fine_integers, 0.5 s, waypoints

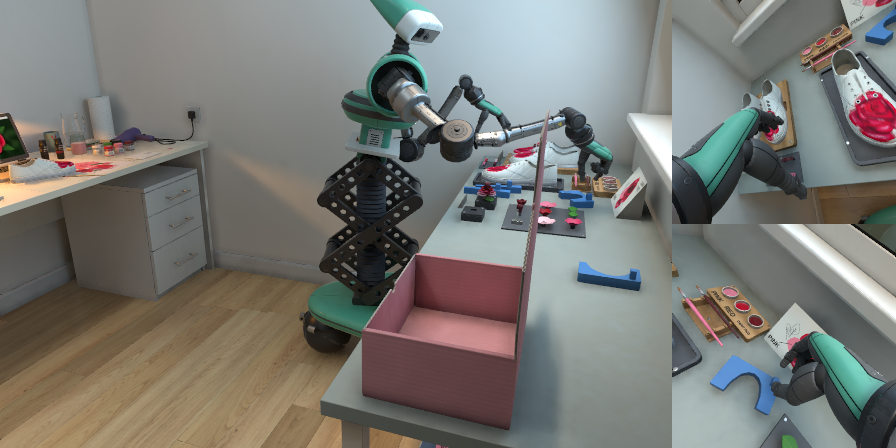R 651 -306 86, -3 19 -98, 99 16 0, 14, tips 15 26 125, 16 67 125, 6 43 74, -10 40 66, -21 39 59. L 416 113 138, 0 0 -100, -100 0 0, 96, tips 15 12 123, 21 -106 124, 4 -106 125, -13 -107 122, -28 -104 102. Base. Camera 75 -1987 519, -11 94 -34, 99 12 -2
65125,-30554,8630,-19283,-22773,-1915,1370,1501,2647,12474,1558,6711,12485,620,4322,7405,-994,3995,6603,-2106,3904,5942,41550,11319,13753,22207,-22214,-17,9600,1509,1202,12308,2107,-10568,12422,400,-10623,12529,-1252,-10688,12155,-2813,-10440,10220,0,0,0

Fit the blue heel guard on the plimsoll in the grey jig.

65650,-31198,3314,-19849,-22207,-2082,1346,1519,2681,12508,1544,6736,12485,614,4326,7400,-1043,4034,6605,-2073,3907,5932,41554,11313,13788,22210,-22217,-6,9600,1509,1201,12308,2107,-10569,12422,400,-10623,12529,-1252,-10688,12155,-2813,-10440,10220,-3,0,-2
